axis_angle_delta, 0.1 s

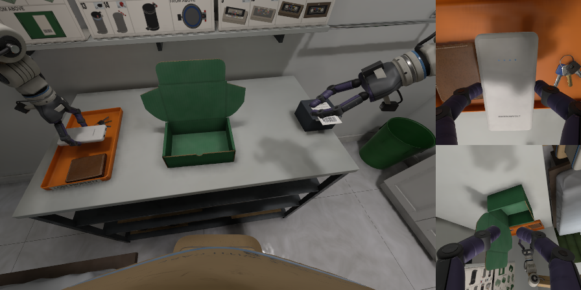R 427 -251 1017, 12 70 -70, -95 29 13, 20, tips 0 -18 146, 0 18 147. L 468 466 866, 0 1 -100, 98 18 0, 62, tips 0 40 146, 0 -39 147. Base. Head 0 54. Camera 99 0 1311, 58 0 -81, 0 -100 0

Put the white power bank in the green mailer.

right position: 0.0 0.0 0.0; gripper: 2.0; thumb: 0.0 0.0 0.0; index: 0.0 0.0 0.0
left position: -1.3 -4.4 1.6; rotation: -0.22 0.11 -0.97 1.2; gripper: 4.7; thumb: 0.0 -1.6 -0.3; index: 0.0 2.4 -0.5
base: 0.0 0.0 0.0
